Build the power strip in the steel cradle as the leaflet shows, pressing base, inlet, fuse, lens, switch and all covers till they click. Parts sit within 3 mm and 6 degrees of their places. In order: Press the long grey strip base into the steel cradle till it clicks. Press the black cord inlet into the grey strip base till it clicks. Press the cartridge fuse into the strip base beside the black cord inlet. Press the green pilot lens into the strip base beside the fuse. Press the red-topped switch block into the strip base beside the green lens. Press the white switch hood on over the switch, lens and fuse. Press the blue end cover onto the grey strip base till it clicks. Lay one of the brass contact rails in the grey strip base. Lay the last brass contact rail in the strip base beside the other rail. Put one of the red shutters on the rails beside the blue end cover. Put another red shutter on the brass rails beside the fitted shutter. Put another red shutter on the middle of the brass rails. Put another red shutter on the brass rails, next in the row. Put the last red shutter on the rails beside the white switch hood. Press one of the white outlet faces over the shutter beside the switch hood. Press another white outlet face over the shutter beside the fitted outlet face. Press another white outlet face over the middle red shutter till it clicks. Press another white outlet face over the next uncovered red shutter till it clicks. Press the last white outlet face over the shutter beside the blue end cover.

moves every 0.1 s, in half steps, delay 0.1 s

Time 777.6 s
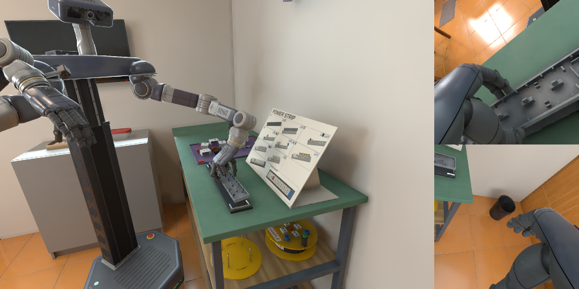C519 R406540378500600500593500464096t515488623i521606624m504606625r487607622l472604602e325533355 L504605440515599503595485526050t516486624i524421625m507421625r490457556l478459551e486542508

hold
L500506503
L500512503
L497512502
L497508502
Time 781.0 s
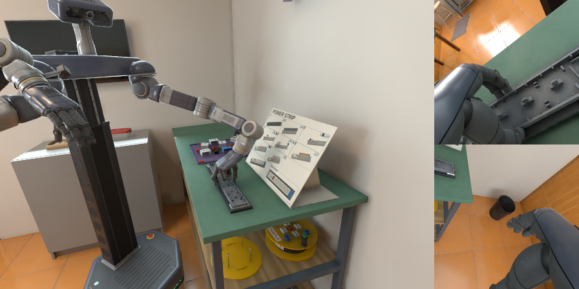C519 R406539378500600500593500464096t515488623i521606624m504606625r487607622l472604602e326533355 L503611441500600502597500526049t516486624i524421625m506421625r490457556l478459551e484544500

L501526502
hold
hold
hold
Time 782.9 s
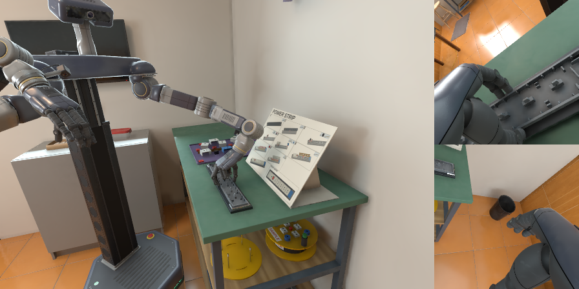C519 R406539378500600500593500464096t515488623i521606624m504606625r487607622l472604602e325533355 L503610441500600502597499526055t516488625i524418626m507418626r490457556l478459551e484544501

Lt499506500i499493500m500493500r500504504l501503503
Lt499503500i499498500m500497500r500501505l501502505
L498494504500496500500m500501500r500501503
L498480511500488500500t499499500r500499504l500500502
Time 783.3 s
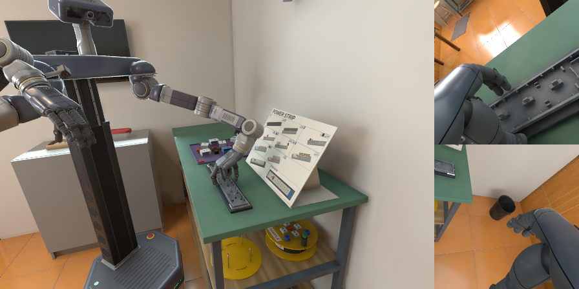C519 R406540378500600500593500464096t515488623i521606624m504606625r487607622l472604602e326533355 L503610441500600502597499526068t516494625i524411626m507411626r490459559l479461554e485544501

L497474517498480501500r500499503l500500502
L496476522498474501500r500499503
L496482525498472501500r500500502
L496486525500472500500l501500502e497502554
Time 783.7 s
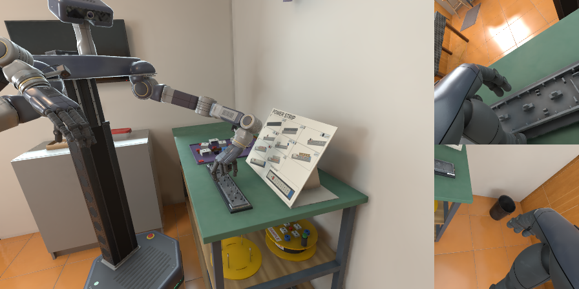C519 R406540378500600500593500464096t515488623i521606624m504606625r487607622l472604602e326533355 L503606444500600502592500539065t515493625i524413626m507413626r490458563l478461557e485544510

L497490520500478500500r500501501
Lr500501501
Lr500501501l500500501
Lr500501501
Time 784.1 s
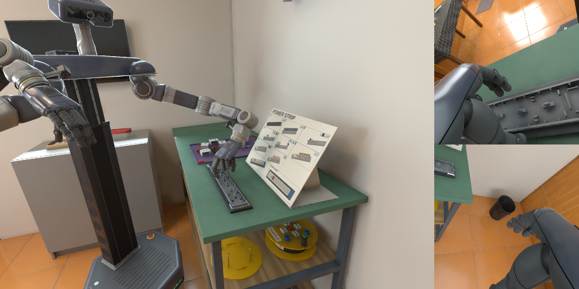C519 R406539378500600500593500464096t515488623i521606624m504606625r487607622l472604602e326533355 L503604447499600502585500552065t515493625i524413626m507413626r490459565l479461559e484545518

hold
Lt505497500i500497499
Lt531480499i501483496m500490501r500501505l500500501
Lt552456486i502469491m499467498r498491535l500500514
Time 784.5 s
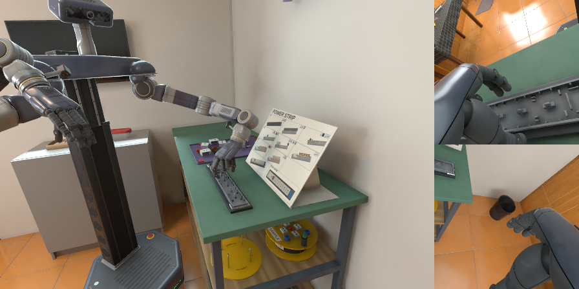C519 R406540378500600500593500464096t515488623i521606624m504606625r487607622l472604602e326533355 L503604447499600502585500552065t518492625i524411625m507413626r490460566l479461559e484545518

Lt550435468i503454477m498446486r494449554l492478540
Lt519427455i502465480m498452481r493405531l481435537
Lt489442461m498472483r495411501l480419510
Lt481468479i500491491m499489491r498444478l485441488
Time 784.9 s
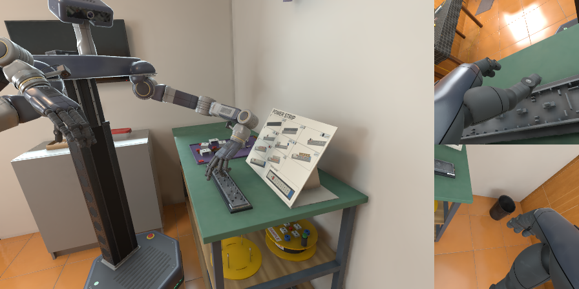C519 R406540378500600500593500464096t515488623i521606624m504606625r487607622l472604602e326533355 L503604447499600502585500552042t575417587i527364604m505357612r483391620l466421606e484545518

Lt490491496i499499499m500498498r500484489l496478486
Lt497506505i493520516m499522514r500502502l499498497
Lt494520512i490554528m499569516r502548519l503521512
Lt484534511i493581522m501597483r505589498l512558510
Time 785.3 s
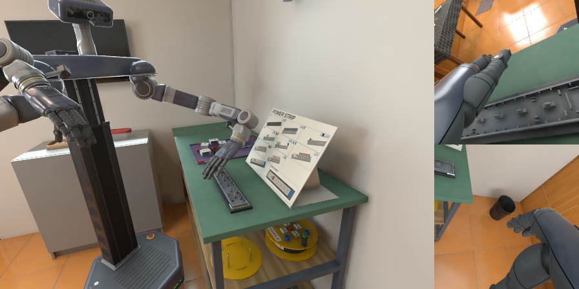C519 R406540378500600500593500464096t515488623i521606624m504606625r487607622l472604602e326533355 L503604447499600502585500552019t558402580i522371611m504365617r483364606l458383590e484545518

Lt472543502i497570507m503577454r507588461l518575480
Lt471539494m503535453r506550446l515555462
Lt481524493i500512498l509521465
Lt489512496i500504499m500501493l504503485
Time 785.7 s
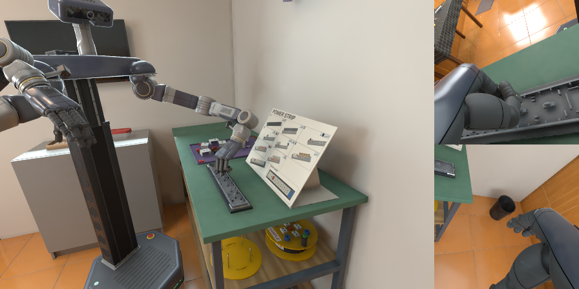C519 R406540378500600500593500464096t515488623i521606624m504606625r487607622l472604602e326533355 L503604447499600502585500552000t533443585i517448626m506456581r490459578l474459578e484545518

Lt495502497l501501494
L497492507500492500500t497502498l500500495
L496478515500480500500
L497472524498472501500t499501499
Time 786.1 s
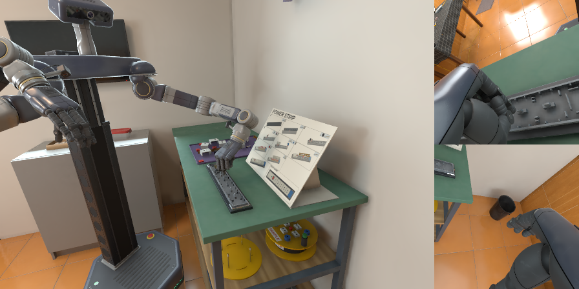C519 R406540378500600500593500464096t515488623i521606624m504606625r487607622l472604602e326533355 L502603448499600502583500556000t522455581i517452625m506457574r490460566l477462560e483545522

L496476530498466501500
L495484531498462501500
L493490532498462501500e476508559
L496490532498464501500
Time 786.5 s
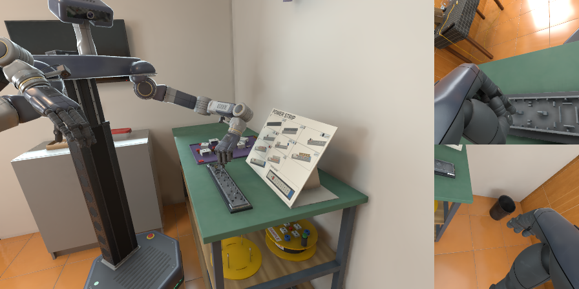C519 R406539378500600500593500464096t515488623i521606624m504606625r487607622l472604602e326533355 L502598454498600501566501575000t521456580i517452625m506457574r490460566l477461559e479547535

L496492532500464500500
L495494531500462500500
L493494532498462501500
L494494533498464501500
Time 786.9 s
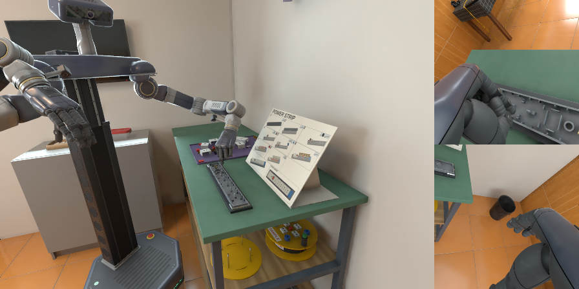C519 R406540378500600500593500464096t515488623i521606624m504606625r487607622l472604602e325533355 L501597460498600500545501589000t521456580i517452625m506457574r490460566l477461559e473549544

L494494533500464500500e462506547
L495496531499462498500e462504544
L495496531499462498500
L495496531498464501500
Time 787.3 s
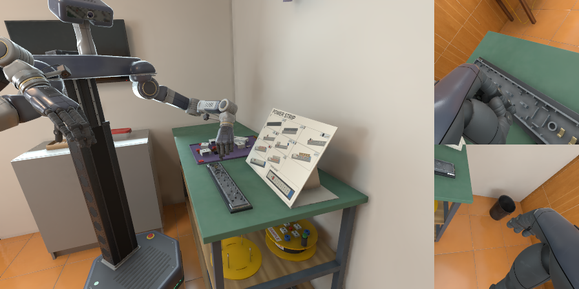C519 R406540378500600500593500464096t515488623i521606624m504606625r487607622l472604602e326533355 L500596467498600498515502599000t521456580i517452625m506457574r490460566l477461559e462552557

L495496531498464501500
L495496531500462500500
L495496531499462498500
L493498532499464498500e455504527
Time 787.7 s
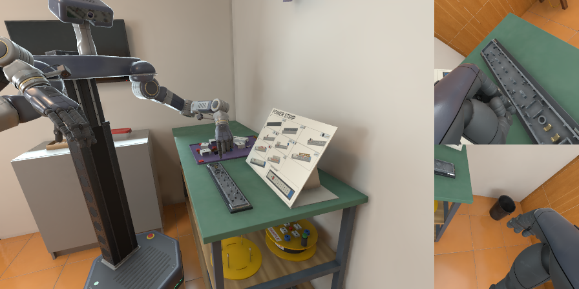C519 R406539378500600500593500464096t515488623i521606624m504606625r487607622l472604602e326533355 L500595473499600497490503599000t521456580i517452625m506457574r490460566l477461559e455554562

L493498532500464500500e457500526
L495498531500464500500
L495498531500462500500
L493498532500462500500
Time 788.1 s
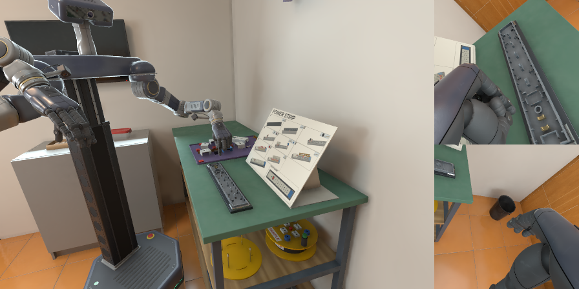C519 R406539378500600500593500464096t515488623i521606624m504606625r487607622l472604602e326533355 L499595480500600496463504593000t521456580i517452625m506457574r490460566l477461559e445555567

L495496531499464498500
L495498531499464498500
L495498531500462500500
L495498531500462500500
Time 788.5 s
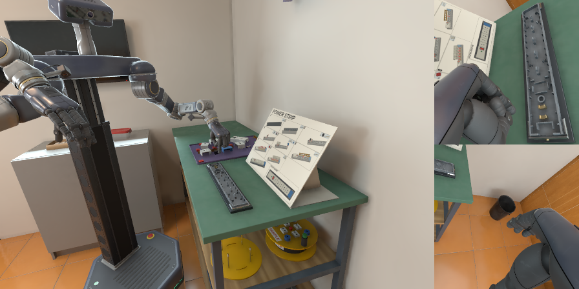C519 R406539378500600500593500464096t515488623i521606624m504606625r487607622l472604602e326533355 L498595486502600495438505579000t521456580i517452625m506457574r490460566l477461559e434558570

L495498531502464499500
L493500532502464499500e466514497
L495500531499464498500e480482517
L495498531499462498500e501444539
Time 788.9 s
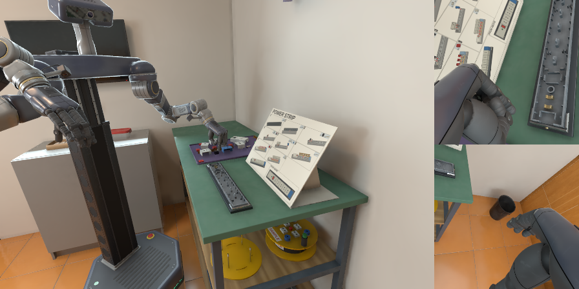C519 R406540378500600500593500464096t515488623i521606624m504606625r487607622l472604602e326533355 L497594494504600496417505555000t521456580i517452625m506457574r490460566l477461559e425561571

L495498531502462499500e512434541
L494500529500464500500e510448527
L495500531500462500500e506466518
L493500532500462500500e504480509
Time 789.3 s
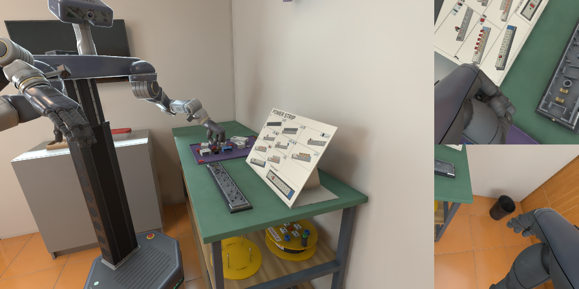C519 R406539378500600500593500464096t515488623i521606624m504606625r487607622l472604602e326533355 L496594499505600497406506533000t521456580i517452625m506457574r490460566l477461559e426551576

L494500529499462498500e502490503
L495500531499462498500e502500499
L495500531500462500500e510494500
L495500531502464499500e522480504
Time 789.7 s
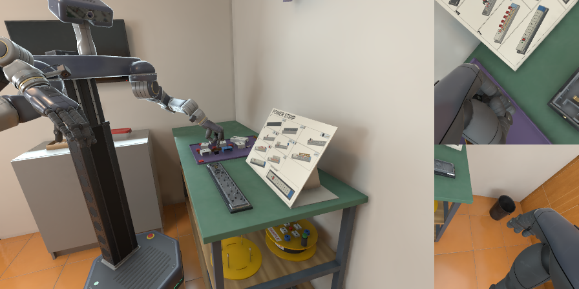C519 R406540378500600500593500464096t515488623i521606624m504606625r487607622l472604602e326533355 L495595507507600499400507501000t521456580i517452625m506457574r490460566l477461559e427548577

L495502531502464499500e531472505
L495502531500462500500e537468503
L494502529500462500500e540468501
L495502531502462499500e532482497
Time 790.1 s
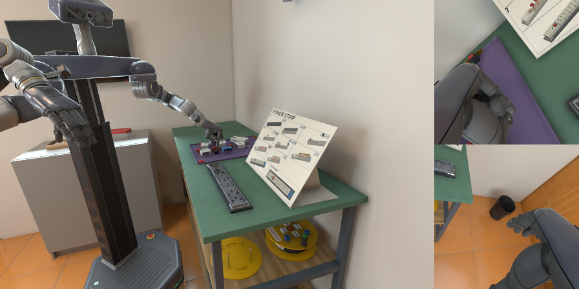C519 R406539378500600500593500464096t515488623i521606624m504606625r487607622l472604602e326533355 L495595514507600501404507473000t521456580i517452625m506457574r490460566l477461559e434541579

L495502531502462499500e519508492
L495502531500464500500e508522487
L495504531501464502500e512520489
L494506529503462500500e524504493
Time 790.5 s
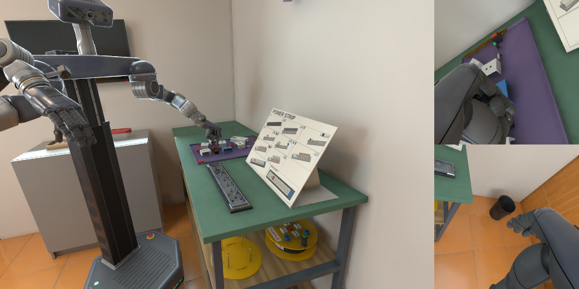C519 R406540378500600500593500464096t515488623i521606624m504606625r487607622l472604602e326533355 L494596520507600503415508448000t521456580i517452625m506457574r490460566l477461559e437544577

L494506529502462499500e527494493
L495508531502462499500e528486495
L495510531500462500500e531478495
L495516528500466500500e533474494
